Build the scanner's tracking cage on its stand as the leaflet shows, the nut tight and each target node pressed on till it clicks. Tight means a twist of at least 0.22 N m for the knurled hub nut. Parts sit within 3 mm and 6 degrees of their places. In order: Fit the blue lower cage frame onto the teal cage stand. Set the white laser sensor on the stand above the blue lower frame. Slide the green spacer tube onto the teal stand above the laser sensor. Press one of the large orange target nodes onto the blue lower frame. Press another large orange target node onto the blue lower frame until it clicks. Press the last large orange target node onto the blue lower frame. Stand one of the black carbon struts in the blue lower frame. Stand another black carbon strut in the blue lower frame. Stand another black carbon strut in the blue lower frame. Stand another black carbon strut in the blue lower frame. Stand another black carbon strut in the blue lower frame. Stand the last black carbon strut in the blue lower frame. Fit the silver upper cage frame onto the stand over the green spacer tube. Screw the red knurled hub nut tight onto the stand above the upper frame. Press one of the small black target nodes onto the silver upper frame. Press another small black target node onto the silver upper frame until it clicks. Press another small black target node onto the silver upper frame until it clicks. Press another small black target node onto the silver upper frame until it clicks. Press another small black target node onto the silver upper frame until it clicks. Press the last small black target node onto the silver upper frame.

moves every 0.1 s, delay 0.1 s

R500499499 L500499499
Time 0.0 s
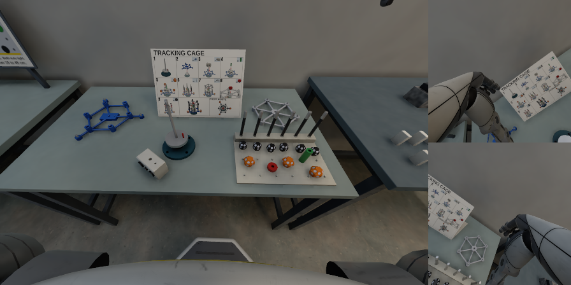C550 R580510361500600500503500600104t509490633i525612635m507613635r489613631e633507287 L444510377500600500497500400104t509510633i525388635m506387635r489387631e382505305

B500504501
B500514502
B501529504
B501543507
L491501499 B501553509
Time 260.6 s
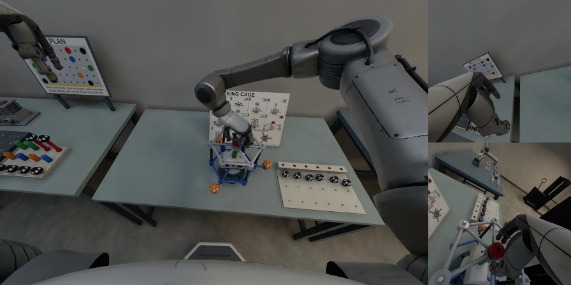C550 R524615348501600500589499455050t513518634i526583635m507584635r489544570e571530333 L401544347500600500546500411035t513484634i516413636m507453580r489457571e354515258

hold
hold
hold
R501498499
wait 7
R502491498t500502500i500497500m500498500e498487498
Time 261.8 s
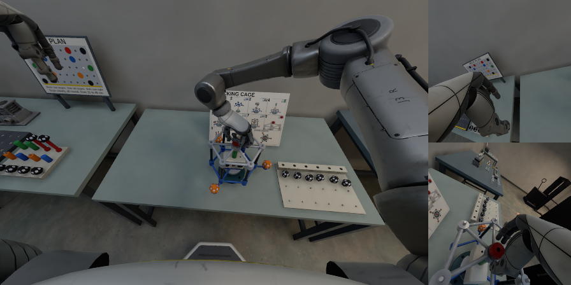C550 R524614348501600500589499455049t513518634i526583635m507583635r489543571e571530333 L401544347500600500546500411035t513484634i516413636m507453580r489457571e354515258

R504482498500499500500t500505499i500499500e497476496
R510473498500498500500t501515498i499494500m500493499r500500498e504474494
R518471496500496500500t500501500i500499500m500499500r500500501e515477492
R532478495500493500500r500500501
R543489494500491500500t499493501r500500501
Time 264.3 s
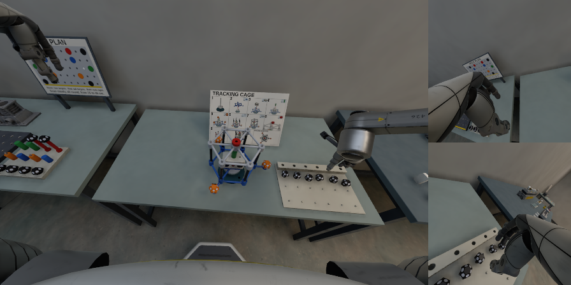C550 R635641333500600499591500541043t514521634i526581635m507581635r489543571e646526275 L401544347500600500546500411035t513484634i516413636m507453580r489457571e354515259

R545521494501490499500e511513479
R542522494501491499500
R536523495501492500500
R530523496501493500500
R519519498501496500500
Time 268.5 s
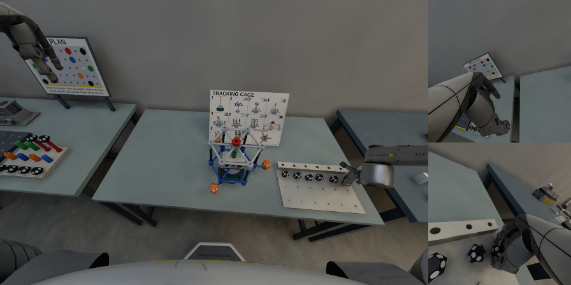C550 R660668330500600500581500558028t515527634i526570636m507574635r489543571e648541275 L401544347500600500546500411035t513484634i516413636m507453580r489457571e354515259

Ri500493500
Ri500493500
Rt501509498i499496498m500496498
Rt502520495i498493496m499491497r500500497
Rt502522494i498493496m499490497
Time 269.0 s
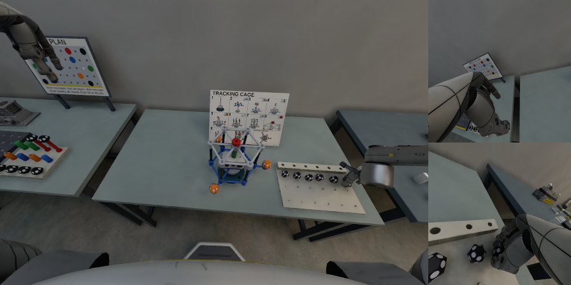C550 R660668330500600500581500558021t515530634i525563635m507573635r489543571e648541275 L401544347500600500546500411035t513484634i516413636m507453580r489457571e354515259

R499494499t502523492i498490496m499488496r500500497
R499486499t502527490i498487495m500485494r500500497
R498473499t502529489i498486494m500484493r500500497e501481492
R495460499t502530489i498485494m500482493r500500497
R487451499t503532487i497484494m499480492r500501497
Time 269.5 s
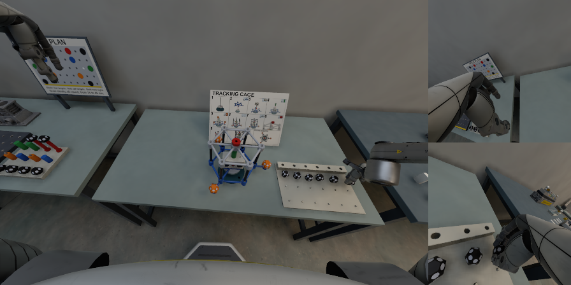C550 R659658330500600500581499558019t516532634i526562634m507573635r489543565e649534270 L401544347500600500546500411035t513484634i516413636m507453580r489457571e353515259

R477449499t503537484i496483493m499479491r500501497
R467452499t504541480i496482492m499477490r500501497
R459458499t504541480
R452466499t504541480i497481491r500501498
R447472499t504540480m499476489
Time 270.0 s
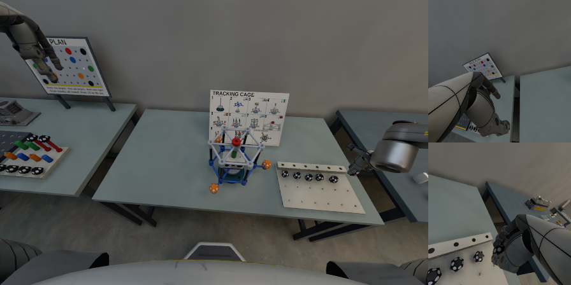C550 R642636330500600501581499558018t516533633i525562634m507572635r489545561e650524260 L401544347500600500546500411035t513484634i516413636m507453580r489457571e354515259

R444478499t503540481r500502499e493493520
R443482499t503540481e490493529
R442484499500499500500t503540481e487495535
R442485499t503540481i497481492e484496540
R441484500499499500500t503540481
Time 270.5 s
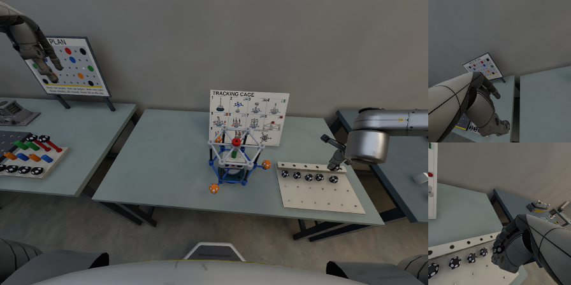C550 R613626329501600501581499559018t516533634i524562634m506572635r489547560e645521273 L401544347500600500546500411035t513484634i516413636m507453580r489457571e354515259

R442485501t503540481
R442485502t502540481i498480491
R442485503t502540481
R442485505500499501500t502540481i499480491e461496549
R442485506t502540481e457495547
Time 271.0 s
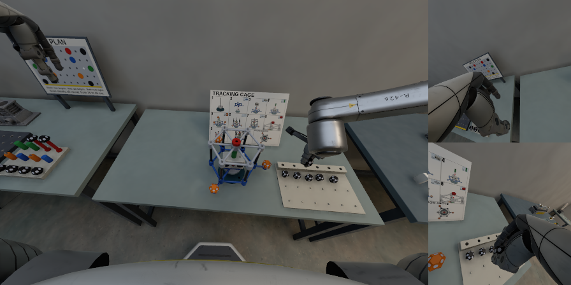C550 R583619331501600501580499560018t516533634i523562635m505572635r489547560e630519298 L401544347500600500546500411035t513484634i516413636m507453580r489457571e354515259

R443484507500499500500t501540480e455495544
R444484508t501540480i497483492e453497540
R444485509t501540481i496484493e452498536
R445486510500499501500t501540481m500476488e451498531
R445485512t501540481e452496526
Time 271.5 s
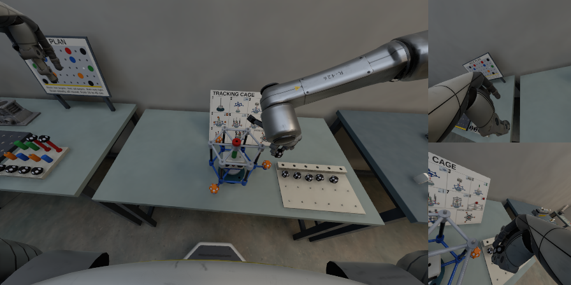C550 R554611336501600501580499560018t516533633i526561634m507572635r489547560e606517318 L401544347500600500546500411035t513484634i516413636m507453580r489457571e354515259

R446485513t501540481
R446485514t501540481
R447485515500499501500t501540481
R448485515t501540481
R449487514t501540481
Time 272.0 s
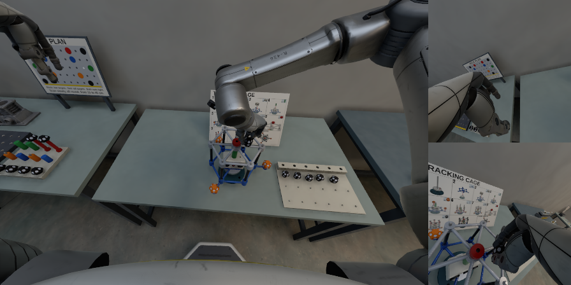C550 R526603344501600500579499561018t516533633i526561634m509573635r489547560e582516327 L401544347500600500546500411035t513484634i516413636m507453580r489457571e354515259

R450490513t501540481m497475488
R451494513t501540481i496485493
R456500512501499501500t501540481
R463509511t500540480
R474514508t500540481i497484493
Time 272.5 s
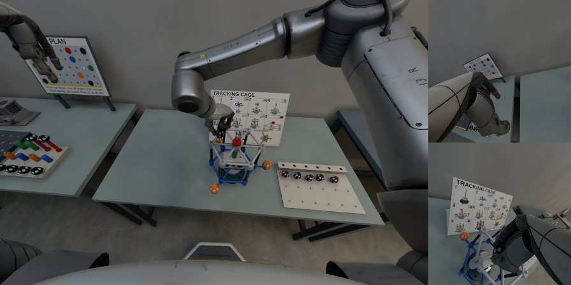C550 R502602351501600500579499561018t516533633i525561634m508573635r489547560e560519331 L401544347500600500546500411035t513484634i516413636m507453580r489457571e355515259

R487516504t500540481
R497513501t500540480
R501508499t500540480m498475487
Rt500540481i497485494
Rt500540481
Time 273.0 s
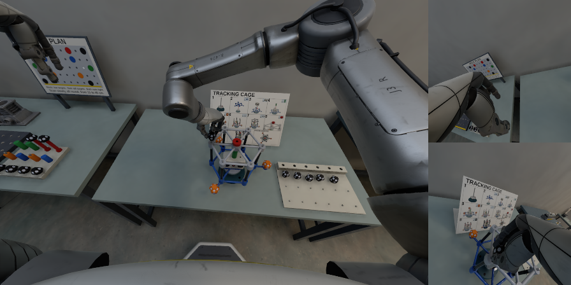C550 R498608352500600500579500562018t516533633i526561634m509573635r489547560e555523332 L401544347500600500546500411035t513484634i516413636m507453580r489457571e354515259

Rt500540481
Rt500540481i496486494
Rt500540481
R502500499t500540481m496474487
Rt500540481
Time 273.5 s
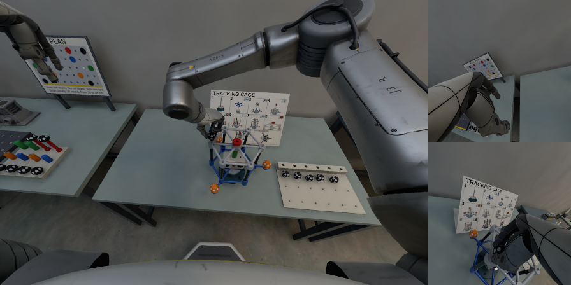C550 R498608352500600501579500562018t516533633i526561635m507573635r489547560e555523332 L401544347500600500546500411035t513484634i516413636m507453580r489457571e355515259

R503500499t500540481
Rt499538481
Rt498534483i499496499m506470485
Rt496528487i499500500m507471486
Rt493520492i500505502m504472487r499500499
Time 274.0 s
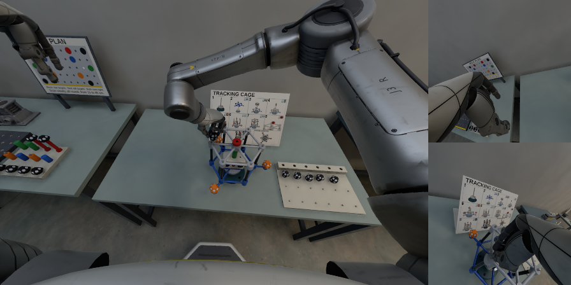C550 R498608352500600501579500562010t517539632i524551631m508578637r489547560e556523332 L401544347500600500546500411035t513484634i516413636m507453580r489457571e355515259

Rt493519492i501509503m498476490
R499501498499500496500t500511497i499492498m499500503
R495504498498500493500t499506499m500505506
R493505498497501492500t497486506i500501501m501511508r501497512e473503498
R494504498497501492500t498490505i500499501m501505505e475500497
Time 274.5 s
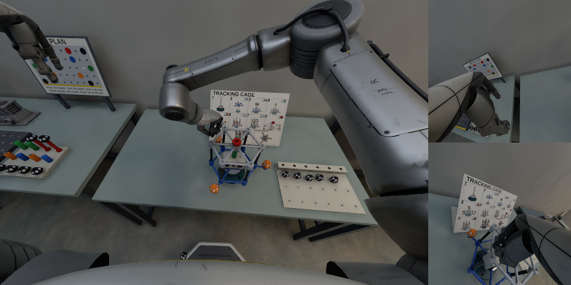C550 R497610352508600498579495561000t518548630i526558635m506559632r489545562e549524331 L401544347500600500546500411035t513484634i516413636m507453580r489457571e354515259

R497502499t499494504i500497501m501500503e481498497
R500500499500500498500t500502501i500496500
Rt501504500m500495500
Rt501504501m500495500
Rt500505499i499497499m500497499
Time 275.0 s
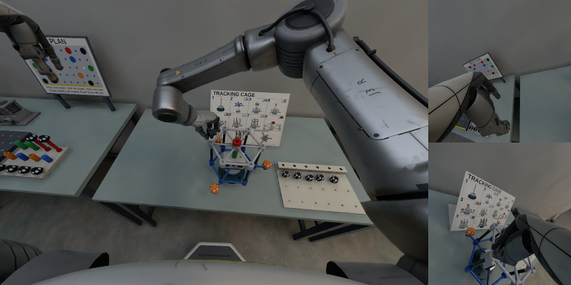C550 R496611352513599496579492561000t517543635i526555636m507557636r489544571e545523331 L401544347500600500546500411035t513484634i516413636m507453580r489457571e355515259

Rt501513495i498493497m499494497r500500497
Rt501514495m499494497
Rt501508497i499495498m500497498r500500497
Rt500503499i499497499m500500501r500500497
Rt500502499i500498499m500500501r500500497
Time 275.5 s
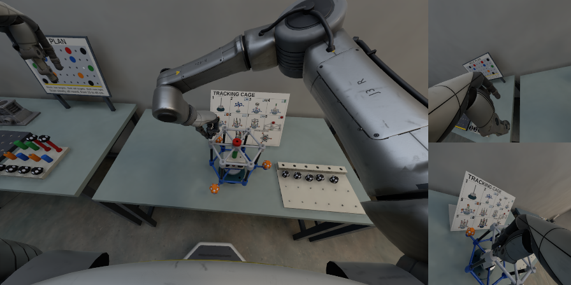C550 R496611352513599496579492561000t518546634i526555636m507554634r489544567e545523331 L401544347500600500546500411035t513484634i516413636m507453580r489457571e355515259

Rr500500497
Rm500499499r500501498
hold
Rr500501500
Rr500500501
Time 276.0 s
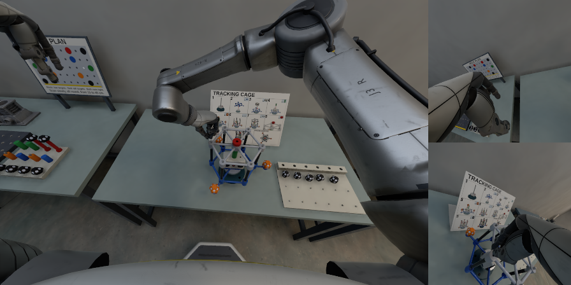C550 R496611352513599496579492561000t518545634i526555635m507554635r489545564e545523331 L401544347500600500546500411035t513484634i516413636m507453580r489457571e355515259

Ri499497499
hold
hold
hold
R503491499t500503499m500500499
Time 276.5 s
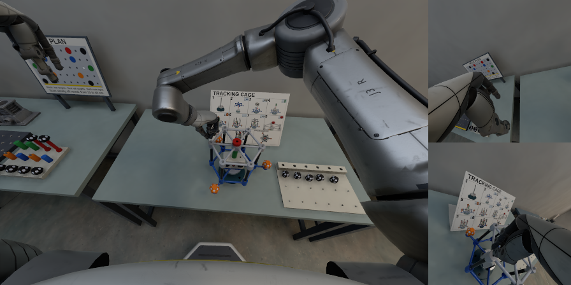C550 R496611352513599496579492561000t518545634i526555635m507554635r489545565e545523331 L401544347500600500546500411035t513484634i516413636m507453580r489457571e355515259

R506483498t499497500i500504501m500506501r500500501
R516478497500501500500t497485501i500516502m500518502r500499504e511476495
R529479495500502501500t496477500i501520501m500522501r500499505e521472494
R543485494500503501500t497480500i500519499m500519500r500499505e534476495
R553494493500504501500i499512498e544487497
